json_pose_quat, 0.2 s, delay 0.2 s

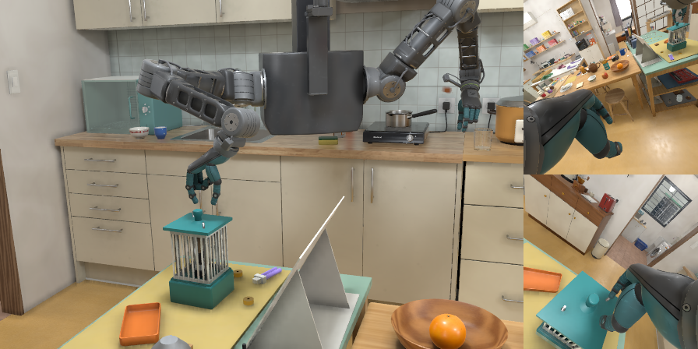R 483 -371 264, -1 1 -100, -45 -89 0, 21, tips 16 21 124, 15 73 126, 7 43 74, -10 40 66. L -17 545 332, -2 -17 -98, -99 17 -1, 23, tips 15 -20 124, 15 -73 125, 7 -43 74, -10 -40 66. Base. Camera 1830 -353 644, -97 9 -23, 10 99 -3
{"right": {"position": [0.483, -0.371, 0.264], "rotation": [0.003, -0.973, 0.232, 0.007], "gripper": 0.021, "thumb": [0.016, 0.021, 0.124], "index": [0.015, 0.073, 0.126], "middle": [0.007, 0.043, 0.074], "ring": [-0.010, 0.040, 0.066]}, "left": {"position": [-0.017, 0.545, 0.332], "rotation": [0.065, 0.643, -0.761, 0.058], "gripper": 0.023, "thumb": [0.015, -0.020, 0.124], "index": [0.015, -0.073, 0.125], "middle": [0.007, -0.043, 0.074], "ring": [-0.010, -0.040, 0.066]}, "base": [0.000, 0.000, 0.000]}

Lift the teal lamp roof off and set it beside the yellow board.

{"right": {"position": [0.504, -0.390, 0.270], "rotation": [0.001, -0.965, 0.263, 0.005], "middle": [0.006, 0.043, 0.074]}, "left": {"position": [-0.017, 0.546, 0.332], "middle": [0.007, -0.043, 0.073]}}
